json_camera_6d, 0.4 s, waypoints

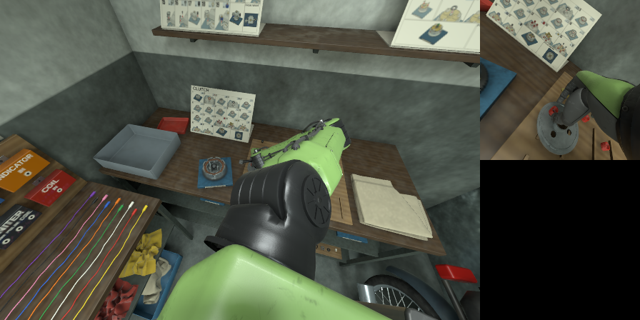R 73 11 904, -4 52 85, 8 -85 53, 14, tips 15 27 125, 16 67 126, 6 43 74, -10 40 66. Base. Head -66 52. Camera 777, 0 -61 -79
{"arm": {"position": [0.073, 0.011, 0.904], "rotation": [-0.996, -0.092, 0.006, 0.081, -0.847, 0.526], "gripper": 0.014, "thumb": [0.015, 0.027, 0.125], "index": [0.016, 0.067, 0.126], "middle": [0.006, 0.043, 0.074], "ring": [-0.010, 0.040, 0.066]}, "base": [0.000, 0.000, 0.000], "head": [-1.153, 0.909]}

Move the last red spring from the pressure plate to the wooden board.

{"arm": {"position": [0.073, 0.019, 0.914], "rotation": [-0.995, -0.094, 0.017, 0.089, -0.844, 0.528], "gripper": 0.014, "thumb": [0.015, 0.027, 0.125], "index": [0.016, 0.067, 0.126], "middle": [0.007, 0.043, 0.073], "ring": [-0.010, 0.040, 0.066]}, "base": [0.000, 0.000, 0.000], "head": [-1.152, 0.909]}
